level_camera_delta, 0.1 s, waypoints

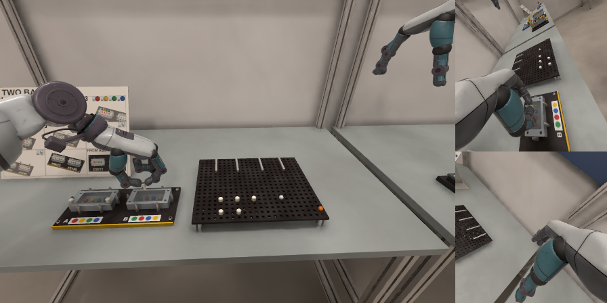R 455 108 565, 0 100 0, -39 0 92, 119, tips 21 -14 152, 30 130 154, 6 130 155. L -217 359 430, 0 100 0, -92 0 -40, 0, tips 24 -44 133, 27 -70 136, 9 -55 79. Base. Head -23 31. Camera 1246, 0 52 86, 100 0 0

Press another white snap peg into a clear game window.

R500500500500500500500t500500500 L451502514499506501500t501494497i501507496m500500500 B500500500 E501504
